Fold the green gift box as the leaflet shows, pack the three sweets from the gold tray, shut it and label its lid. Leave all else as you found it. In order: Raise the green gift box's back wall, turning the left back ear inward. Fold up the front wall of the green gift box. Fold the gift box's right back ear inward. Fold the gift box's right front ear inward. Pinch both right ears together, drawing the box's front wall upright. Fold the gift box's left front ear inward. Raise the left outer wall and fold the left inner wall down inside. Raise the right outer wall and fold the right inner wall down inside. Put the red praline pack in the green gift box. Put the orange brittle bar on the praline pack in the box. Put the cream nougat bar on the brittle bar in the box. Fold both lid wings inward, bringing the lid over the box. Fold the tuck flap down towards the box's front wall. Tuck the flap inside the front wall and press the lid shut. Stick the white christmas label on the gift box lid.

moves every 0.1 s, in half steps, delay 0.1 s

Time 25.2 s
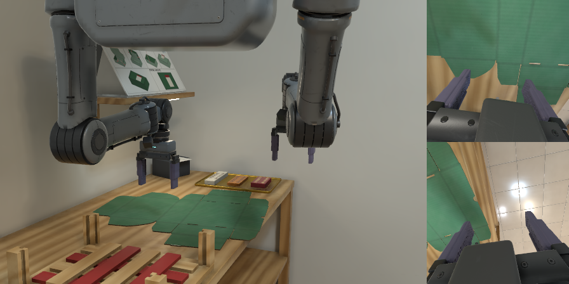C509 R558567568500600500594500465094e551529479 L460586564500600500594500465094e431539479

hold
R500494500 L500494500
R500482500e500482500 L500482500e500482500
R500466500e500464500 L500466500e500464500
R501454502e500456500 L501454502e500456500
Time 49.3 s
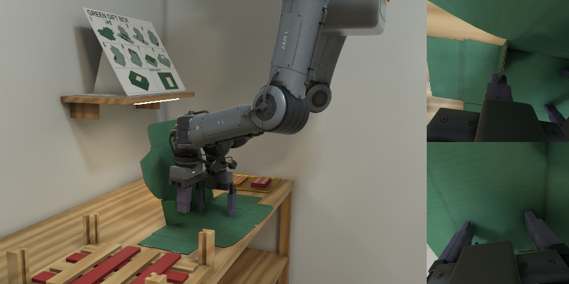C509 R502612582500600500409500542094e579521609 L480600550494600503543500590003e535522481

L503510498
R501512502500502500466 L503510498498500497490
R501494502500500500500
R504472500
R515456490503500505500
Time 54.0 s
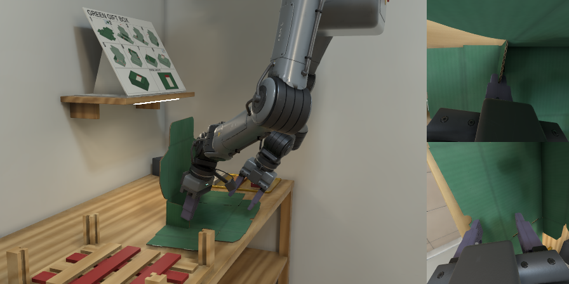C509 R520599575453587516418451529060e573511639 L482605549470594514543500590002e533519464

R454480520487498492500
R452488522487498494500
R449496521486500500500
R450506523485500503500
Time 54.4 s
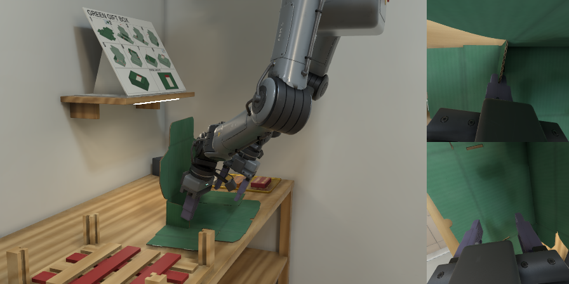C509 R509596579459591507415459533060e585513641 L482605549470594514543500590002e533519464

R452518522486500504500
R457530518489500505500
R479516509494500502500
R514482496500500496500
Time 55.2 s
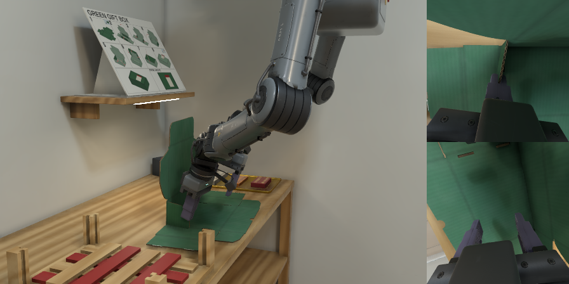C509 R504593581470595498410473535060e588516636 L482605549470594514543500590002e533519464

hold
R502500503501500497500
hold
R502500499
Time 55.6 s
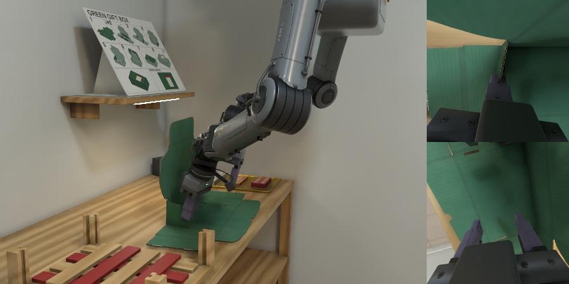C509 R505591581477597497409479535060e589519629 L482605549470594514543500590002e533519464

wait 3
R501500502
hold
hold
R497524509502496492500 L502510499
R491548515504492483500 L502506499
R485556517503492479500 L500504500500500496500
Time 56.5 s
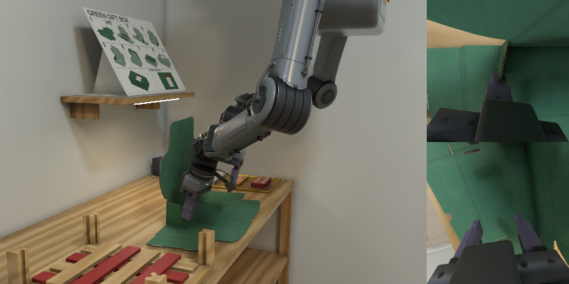C509 R505593582479598498408481533060e587519628 L482605549470594514543500590002e533519464

R488556518503492479500 L500502500
R488554518504492481500 L500500500
R489552516502492482500 L500498500500500496500
R492540510
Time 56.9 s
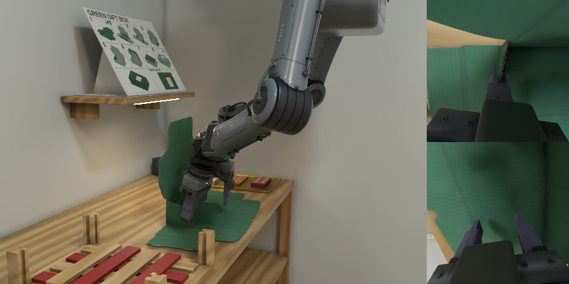C509 R501606586495600500404495527060e575519621 L482604549472595514543500590002e534519465

R496528505501498497500
R503522501502500499500 L500500500501500502500
R502516499
R508512495500506500500 L502500499
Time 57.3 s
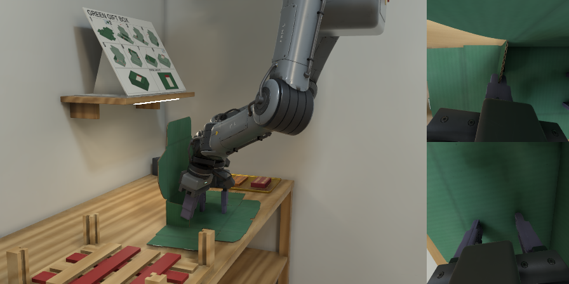C509 R500612587500600500403500525060e569517619 L482604549473596513543499590002e534520466

R516512487500510500500 L506500498
R521512481500510500500 L509500496
R528512477500510500500 L511500495
R528512477500512500500 L511500495
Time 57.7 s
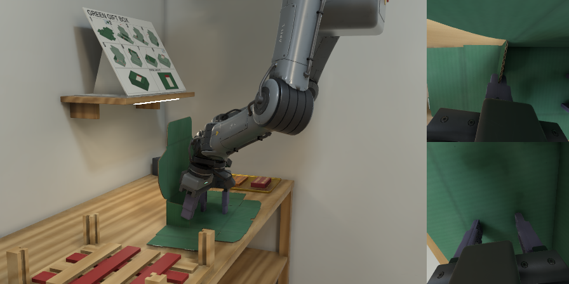C509 R502612586500600500404500529059e571518618 L482604549473596513542499591002e535519465

R526512478500512500500 L511500495
R526512478500510500500 L512500497
R525512476500510500500 L512500497
R527512475500510500500 L514500496
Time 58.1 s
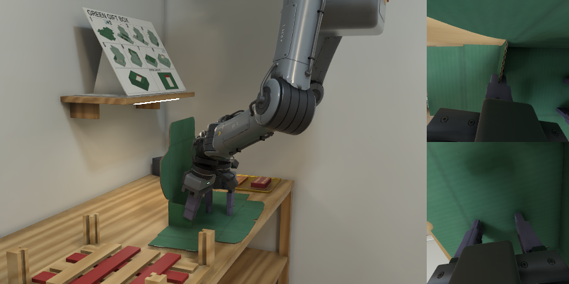C509 R506612583500600500407500536059e575519617 L484604548473595513542499591002e535519464

R525508476500510500500 L511502495
R520488483 L509506496501502502500
R514466489499502503500 L507512496502502503500
R518452488505502511500 L502512496
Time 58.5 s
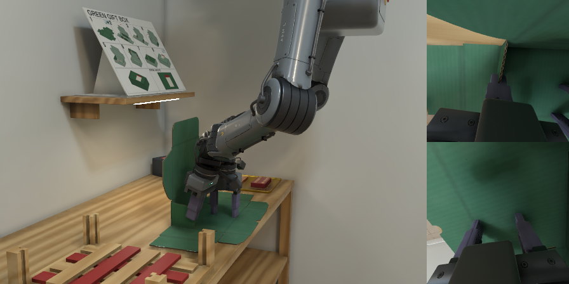C509 R510611578501600500409500542060e579521616 L486604547472595514543499590002e535519463

R538456478509502518500 L502512499
R555464464512500523500
R560468461513500527500
R557478463512500526500
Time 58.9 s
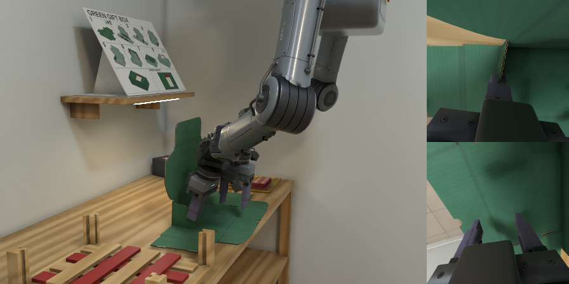C509 R517602573488599506410486542060e588520624 L486605547470594515543499590002e535518462

R551492472511500524500
R546500475511500524500
R549504480512500523500
R551504479514498525500
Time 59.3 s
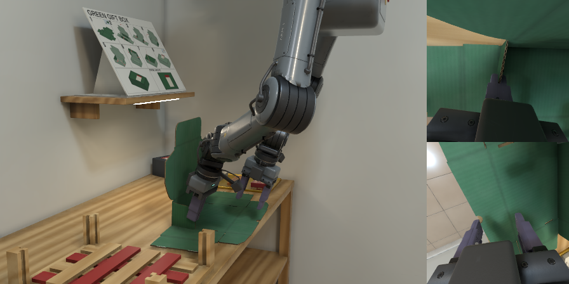C509 R528599567469594515415465540060e577513636 L486605547470594515543500590002e535518462

R541516486514498525500
R524540496512500523500
R512544500509500518500
R504522500
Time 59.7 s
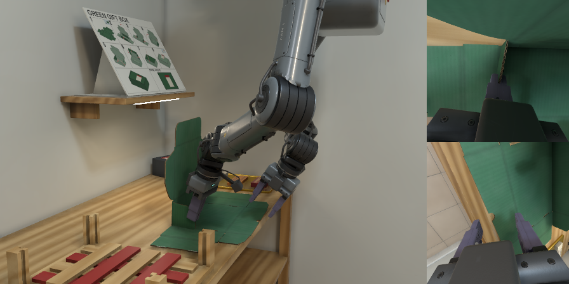C509 R536603564451584524424446536060e558509627 L486605547470594515543500590002e535518462

hold
hold
hold
R502502503500498500500 L508508497499500498500
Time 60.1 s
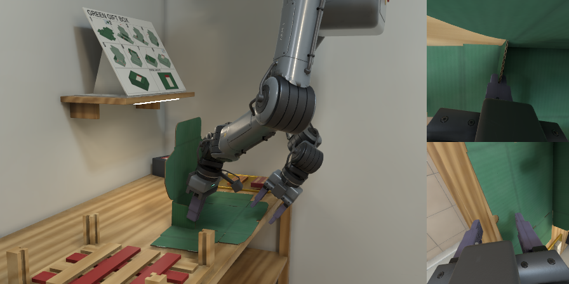C509 R536606564448582525426442535060e556510623 L486605547470594515543500590002e535518462

R503502505500496500500 L516506495500500500500
R505500511500494500500 L517506494
R510502515500490500500 L513506491
R508502519500490500500 L511506495
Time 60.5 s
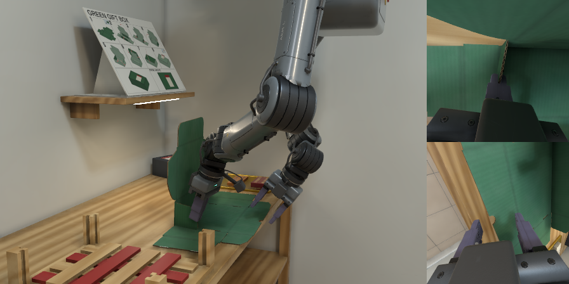C509 R537606565447582524425442533060e555509624 L488605547470594515543500590002e535518461

R508502519499490498500 L513506494
R510502520499490498500 L513506494
R509502518500490500500 L513506494
R508502512500492500500 L510508493
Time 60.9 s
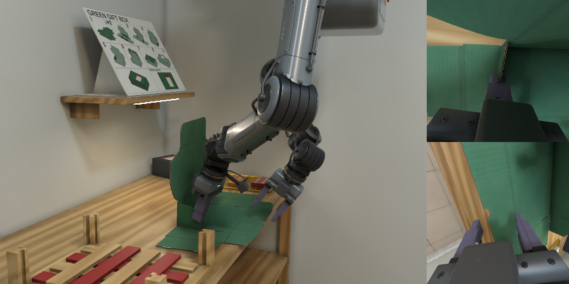C509 R538606569446582519423443527060e552506628 L490605546470594515543500590002e536518459

R505502508500494500500e500496507 L508512495
hold
hold
hold
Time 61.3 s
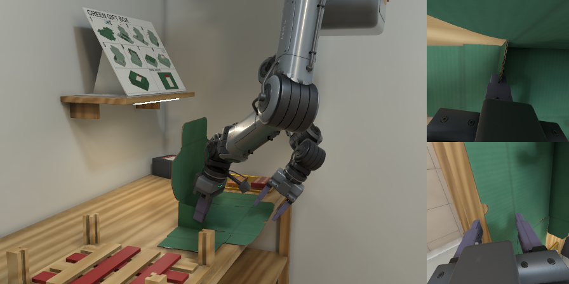C509 R539607571445582516421443523060e551505629 L491605546470594515543500590002e536518459

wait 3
R503500498
hold
R504500500
hold
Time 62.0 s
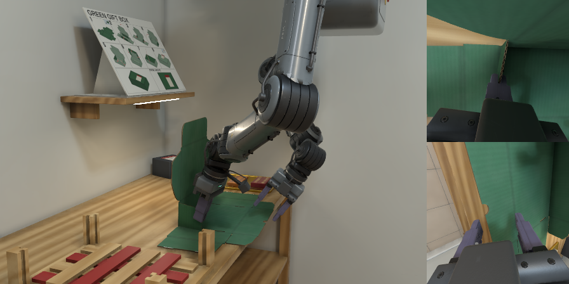C509 R539607571445582517421443523060e551505629 L491605546470594515543500590002e536518459

hold
R495510503
R487520506 L505512497
R484522508 L503512498
R484520508
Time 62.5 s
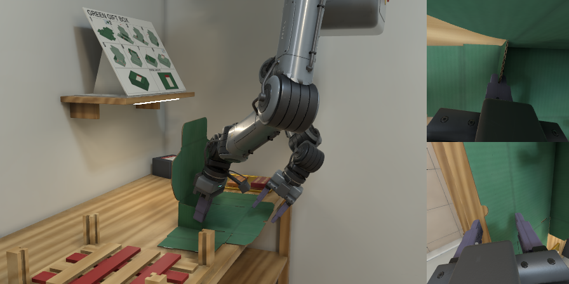C509 R538609572445582517422443524060e552505629 L491605546470594515543500590002e536518459

R482516509 L502512499
R484510505
R491494504
R497480502
